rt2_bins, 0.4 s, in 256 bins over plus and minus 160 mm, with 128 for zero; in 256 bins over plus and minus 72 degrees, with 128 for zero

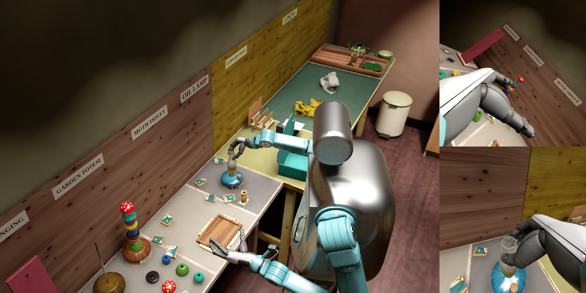R 453 -502 187, 55 29 -79, 47 -88 0, 26, tips 15 24 124, 24 64 125, 6 66 125. L 386 102 296, 51 -86 7, -86 -51 0, 96, tips 15 12 123, 21 -106 124, 4 -106 125. Base. Camera 237 1050 1458, 14 -78 -61, -99 -17 -1

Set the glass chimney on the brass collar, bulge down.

0 128 128 129 128 128 128 190 127 115 131 129 134 130 128 133 130 128 128 128 128 128 128 0 128 128 128 128 128 128 128 128 128 128 128 128
